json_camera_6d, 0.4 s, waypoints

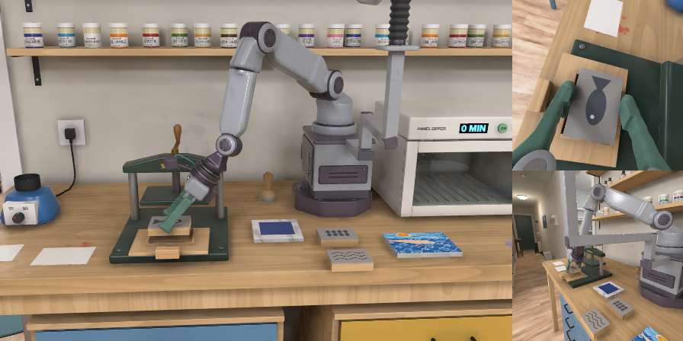R -196 108 1090, -63 75 19, -6 -29 96, 63. Camera 491, 0 -96 -28
{"arm": {"position": [-0.196, 0.108, 1.090], "rotation": [-0.772, -0.595, -0.225, -0.055, -0.289, 0.956], "gripper": 0.063}}

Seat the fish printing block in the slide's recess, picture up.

{"arm": {"position": [-0.195, 0.110, 1.089], "rotation": [-0.772, -0.594, -0.224, -0.056, -0.288, 0.956], "gripper": 0.050}}
